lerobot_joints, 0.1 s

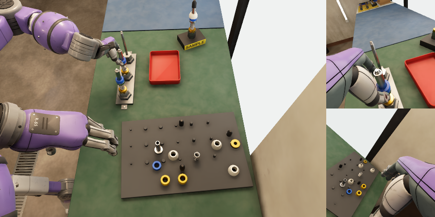R joints 135 30 -65 118 -96 111 -97, 417 -46 381, 0 0 -100, 100 0 0, 96, tips 15 -12 123, 21 106 124, 4 106 125, -13 107 122. L joints 92 75 -73 119 42 -98 133, 485 405 125, 34 -3 -94, -9 -100 0, 15, tips 15 -27 125, 15 -69 125, 7 -45 64, -10 -42 58. Torso joints 437. Base. Camera 559 -249 806, 6 51 -86, 98 -18 -4
{"right_j1.pos": 135.2, "right_j2.pos": 30.1, "right_j3.pos": -64.8, "right_j4.pos": 117.7, "right_j5.pos": -96.1, "right_j6.pos": 111.0, "right_j7.pos": -96.7, "right_grip.pos": 100, "right_thumb_x.pos": 14.9, "right_thumb_y.pos": -12.0, "right_thumb_z.pos": 123.1, "right_index_x.pos": 21.1, "right_index_y.pos": 105.6, "right_index_z.pos": 124.2, "right_middle_x.pos": 3.9, "right_middle_y.pos": 106.3, "right_middle_z.pos": 125.3, "right_ring_x.pos": -12.5, "right_ring_y.pos": 106.7, "right_ring_z.pos": 121.6, "left_j1.pos": 92.0, "left_j2.pos": 74.6, "left_j3.pos": -72.9, "left_j4.pos": 119.0, "left_j5.pos": 41.7, "left_j6.pos": -97.8, "left_j7.pos": 133.1, "left_grip.pos": 15, "left_thumb_x.pos": 14.8, "left_thumb_y.pos": -27.4, "left_thumb_z.pos": 124.6, "left_index_x.pos": 14.8, "left_index_y.pos": -69.3, "left_index_z.pos": 125.2, "left_middle_x.pos": 6.6, "left_middle_y.pos": -44.5, "left_middle_z.pos": 64.2, "left_ring_x.pos": -9.9, "left_ring_y.pos": -42.3, "left_ring_z.pos": 57.5, "t1.pos": 437.0, "forward.pos": 0.0, "left.pos": 0.0, "turn_left.pos": 0.0}

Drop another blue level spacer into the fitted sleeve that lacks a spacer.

{"right_j1.pos": 135.2, "right_j2.pos": 30.1, "right_j3.pos": -64.8, "right_j4.pos": 117.7, "right_j5.pos": -96.1, "right_j6.pos": 111.0, "right_j7.pos": -96.7, "right_grip.pos": 100, "right_thumb_x.pos": 14.9, "right_thumb_y.pos": -12.0, "right_thumb_z.pos": 123.1, "right_index_x.pos": 21.1, "right_index_y.pos": 105.6, "right_index_z.pos": 124.3, "right_middle_x.pos": 3.9, "right_middle_y.pos": 106.3, "right_middle_z.pos": 125.3, "right_ring_x.pos": -12.6, "right_ring_y.pos": 106.7, "right_ring_z.pos": 121.6, "left_j1.pos": 92.6, "left_j2.pos": 74.7, "left_j3.pos": -72.3, "left_j4.pos": 119.2, "left_j5.pos": 42.4, "left_j6.pos": -98.5, "left_j7.pos": 132.5, "left_grip.pos": 17, "left_thumb_x.pos": 14.8, "left_thumb_y.pos": -26.0, "left_thumb_z.pos": 124.5, "left_index_x.pos": 15.0, "left_index_y.pos": -71.3, "left_index_z.pos": 125.2, "left_middle_x.pos": 6.6, "left_middle_y.pos": -44.6, "left_middle_z.pos": 64.2, "left_ring_x.pos": -9.8, "left_ring_y.pos": -41.5, "left_ring_z.pos": 58.3, "t1.pos": 437.0, "forward.pos": 0.0, "left.pos": -0.1, "turn_left.pos": 0.0}
